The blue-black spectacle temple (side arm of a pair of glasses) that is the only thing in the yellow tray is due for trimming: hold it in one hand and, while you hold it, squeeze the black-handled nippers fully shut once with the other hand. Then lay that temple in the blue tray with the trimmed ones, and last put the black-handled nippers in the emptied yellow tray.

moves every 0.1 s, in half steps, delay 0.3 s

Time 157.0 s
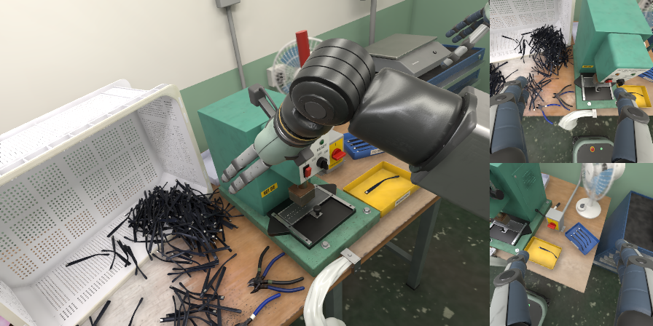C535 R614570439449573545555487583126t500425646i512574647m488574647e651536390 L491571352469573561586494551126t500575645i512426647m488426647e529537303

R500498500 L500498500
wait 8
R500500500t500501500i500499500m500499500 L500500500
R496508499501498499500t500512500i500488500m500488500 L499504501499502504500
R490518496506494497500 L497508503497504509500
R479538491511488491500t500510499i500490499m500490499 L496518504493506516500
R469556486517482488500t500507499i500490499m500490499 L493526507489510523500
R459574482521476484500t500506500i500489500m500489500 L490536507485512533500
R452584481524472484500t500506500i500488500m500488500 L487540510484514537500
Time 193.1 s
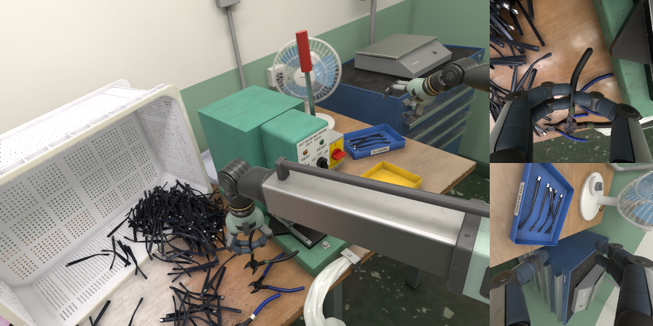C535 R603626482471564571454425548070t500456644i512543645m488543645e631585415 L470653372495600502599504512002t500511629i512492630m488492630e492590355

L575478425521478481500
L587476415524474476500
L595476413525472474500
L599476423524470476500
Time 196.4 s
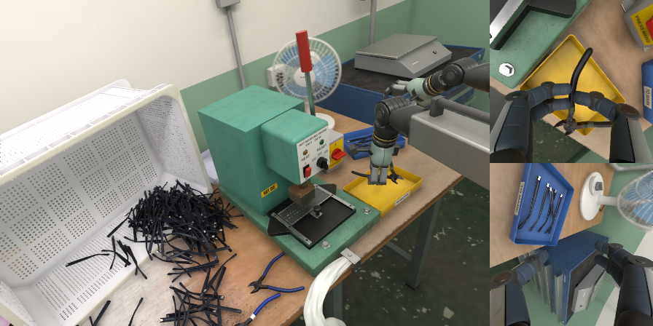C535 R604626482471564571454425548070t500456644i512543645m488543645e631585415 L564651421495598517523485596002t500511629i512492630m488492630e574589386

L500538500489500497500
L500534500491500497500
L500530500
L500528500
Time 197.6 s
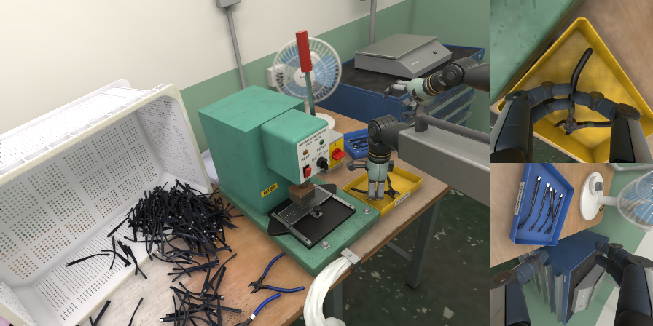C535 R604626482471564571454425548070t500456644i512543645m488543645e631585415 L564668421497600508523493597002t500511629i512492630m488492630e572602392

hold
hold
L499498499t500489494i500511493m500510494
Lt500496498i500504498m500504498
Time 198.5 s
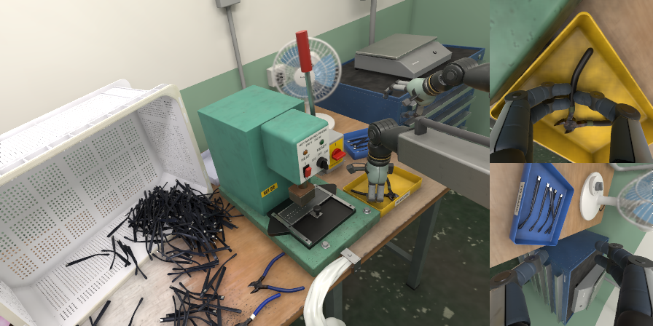C535 R604626482471564571454425548070t500456644i512543645m488543645e631585415 L564670421497600508523493597003t500512630i512492630m488491630e572604392

Lt500503500
hold
hold
hold
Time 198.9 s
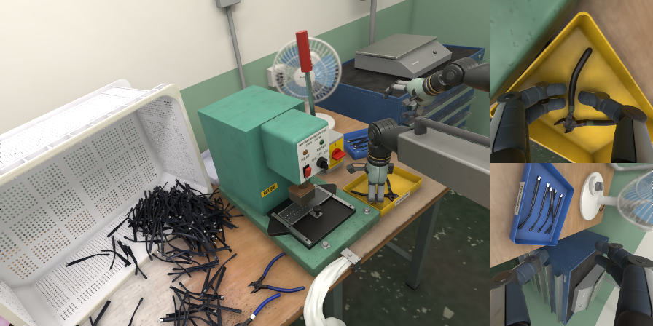C535 R604626482471564571454425548070t500456644i512543645m488543645e631585415 L564670421497600508523493597017t500518629i512484630m488484630e572604392

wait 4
L499496499
L499492499
L500484500
L501474499501500501500
L501460499504500501500
L500448497507500501500
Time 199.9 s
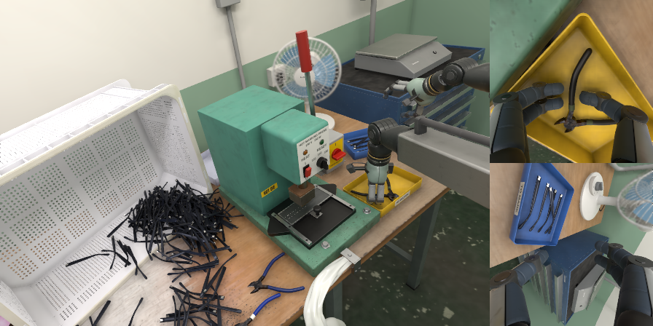C535 R604626482471564571454425548070t500456644i512543645m488543645e631585415 L564669421497600508523493597020t500519629i512482630m488482630e572604392

L500438497511500503500
L501434493518500504500
L503436491527502507500
L505444486534502508500t500505500i500494500m500494500
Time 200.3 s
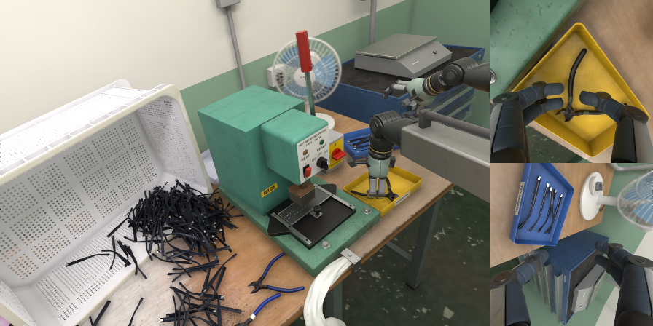C535 R604626482471564571454425548070t500456644i512543645m488543645e631585415 L564662421496599511523490597020t500519629i512482630m488482630e573599391

L507450484540500508500t500515502i500482505m500483505
L507452481543500508500t500516505
L505444477544500509500m500488504
L504434473545500510500
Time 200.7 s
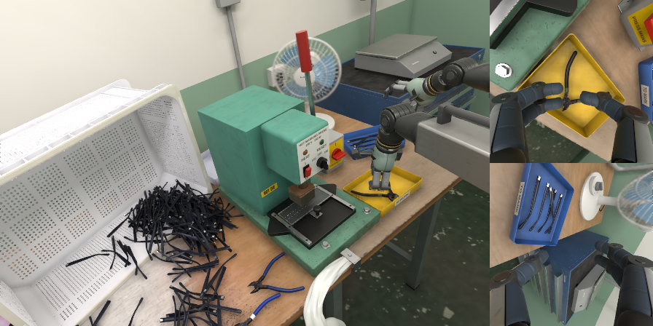C535 R604626482471564571454425548070t500456644i512543645m488543645e631585415 L565652420492596527524475594026t500522629i512479631m488479630e575591381

L504424470545500510500t500502501
L505418469544500509500
L505424469541500509500
L504436473536500509500
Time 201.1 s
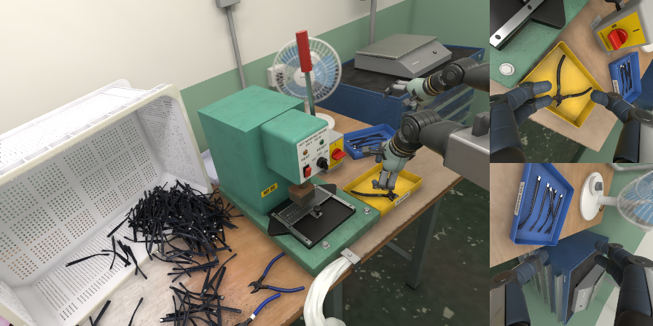C535 R604626482471564571454425548070t500456644i512543645m488543645e631585415 L566641416487585552526453584054t500536634i512465635m488465635e579588363

L504456482527500507500
L503472489518500504500
L503486494
L500494497504500501500
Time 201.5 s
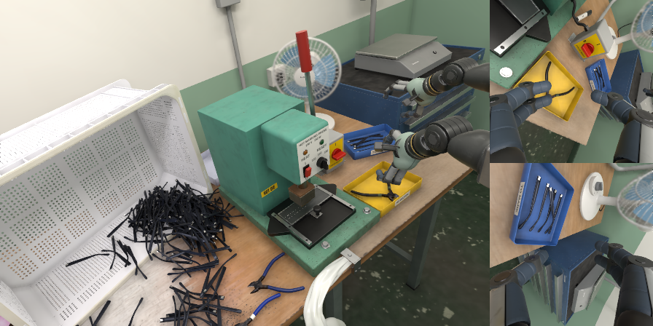C535 R604626482471564571454425548070t500456644i512543645m488543645e631585415 L566628412482569570530436571055t500536634i512465635m488465635e583584346

hold
hold
hold
hold
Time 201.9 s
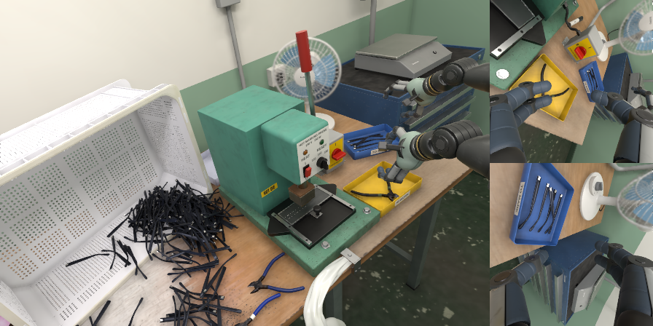C535 R604626482471564571454425548070t500456644i512543645m488543645e631585415 L567626411481564574531432567055t500536634i512465635m488465635e584584341

hold
hold
L499500499
hold
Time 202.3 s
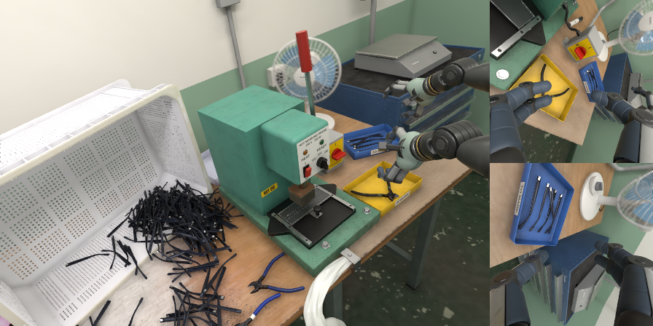C535 R604626482471564571454425548070t500456644i512543645m488543645e631585415 L567626411481564574531432567055t500536634i512465635m488465635e584584341

hold
L500498500
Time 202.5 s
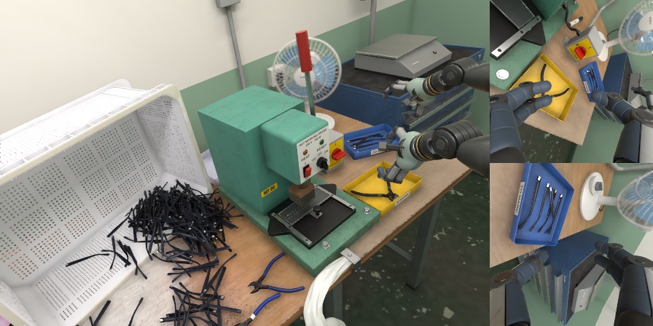C535 R604626482471564571454425548070t500456644i512543645m488543645e631585415 L567626411481564574531432567055t500536634i512465635m488465635e584584341

hold
hold
hold
hold
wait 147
done
